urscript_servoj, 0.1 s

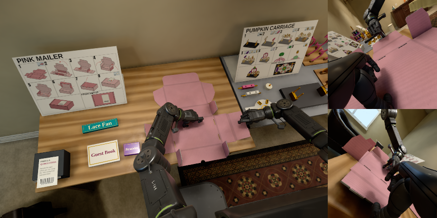R joints 22 39 -37 54 120 -76 -114, 430 -226 34, 2 45 -89, 4 89 46, 33, tips 13 7 91, 13 69 91, 5 37 63, -8 34 56, -18 33 50. L joints 41 11 -61 43 106 -58 -85, 478 11 11, -17 -29 -94, -8 96 -28, 33, tips 12 -8 91, 13 -69 91, 6 -37 63, -9 -33 55, -18 -33 50. Torso joints 809. Base. Camera 176 286 925, 41 -14 -90, -20 -98 6
servoj([0.3909, 0.6750, -0.6453, 0.9449, 2.0891, -1.3283, -1.9810]) # right
rq_move(151) # right
set_thumb([0.013, 0.007, 0.091]) # right
set_index([0.013, 0.069, 0.091]) # right
set_middle([0.005, 0.037, 0.063]) # right
set_ring([-0.008, 0.034, 0.056]) # right
set_little([-0.018, 0.033, 0.050]) # right
servoj([0.7074, 0.2006, -1.0586, 0.7520, 1.8434, -1.0137, -1.4807]) # left
rq_move(151) # left
set_thumb([0.012, -0.008, 0.091]) # left
set_index([0.013, -0.069, 0.091]) # left
set_middle([0.006, -0.037, 0.063]) # left
set_ring([-0.009, -0.033, 0.055]) # left
set_little([-0.018, -0.033, 0.050]) # left
set_torso([0.809])
set_base([0.000, 0.000, 0.0000])

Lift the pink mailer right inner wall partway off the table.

servoj([0.3955, 0.7079, -0.6839, 1.0216, 2.1935, -1.3253, -1.9510]) # right
rq_move(168) # right
set_thumb([0.012, 0.012, 0.090]) # right
servoj([0.7065, 0.1645, -1.0329, 0.6544, 1.8764, -1.0478, -1.5714]) # left
rq_move(145) # left
set_thumb([0.006, -0.004, 0.088]) # left
set_index([0.013, -0.070, 0.091]) # left
set_ring([-0.009, -0.034, 0.056]) # left
set_torso([0.808])
set_base([0.000, 0.000, 0.0003])
